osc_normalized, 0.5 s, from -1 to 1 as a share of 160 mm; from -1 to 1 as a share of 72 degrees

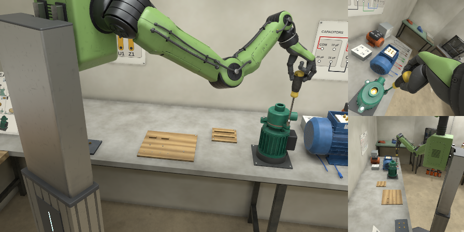R 605 -497 385, 1 0 -100, 49 -87 0, 24, tips 14 27 124, 24 64 125, 7 68 125, -11 43 56. Base. Camera -530 -760 767, 72 52 -46, 60 -80 2

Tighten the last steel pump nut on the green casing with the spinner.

[-0.001, -0.004, 0.000, 0.011, -0.025, -0.053, 0.81, -0.003, -0.033, 0.028, 0.002, 0.015, 0.007, -0.003, 0.019, 0.012, 0.000, 0.000, 0.000, 0.000, 0.000, 0.000]
